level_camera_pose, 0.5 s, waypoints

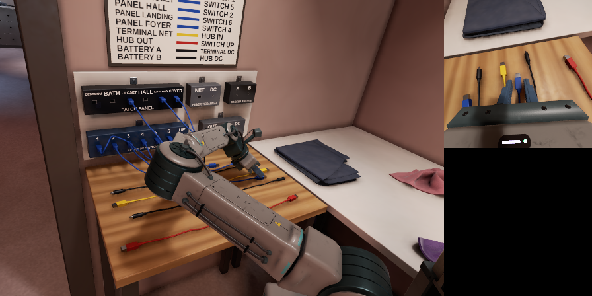R 192 522 877, 64 71 29, 41 0 -91, 24. Base. Camera 555, 5 45 89, 99 -11 0
R548631469564571529541500409024 B500500500

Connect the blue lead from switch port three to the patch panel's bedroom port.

R549634469565571528539501408024
